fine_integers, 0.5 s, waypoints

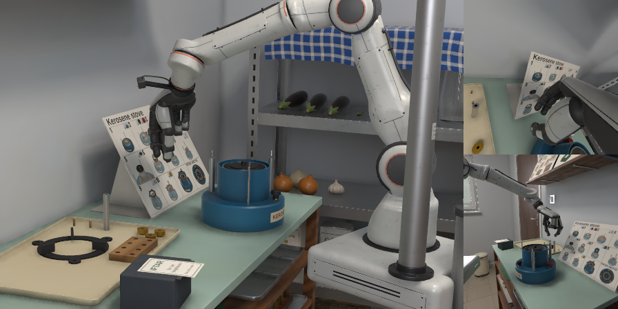R 675 171 192, 2 -2 -100, 91 -41 2, 30, tips 21 41 176, 34 92 178, 9 92 178, -14 57 93, -30 55 85. Base. Camera -789 1433 607, 68 -70 -21, -72 -70 2
67525,17125,19236,26134,16911,5,2961,2129,4127,17647,3359,9221,17800,910,9215,17768,-1372,5678,9323,-3012,5524,8475,0,0,0

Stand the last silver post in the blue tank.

71752,32618,13000,21796,22380,372,2985,2142,4108,17651,3413,9216,17801,909,9264,17767,-1373,5676,9281,-2979,5524,8476,9,-8,1
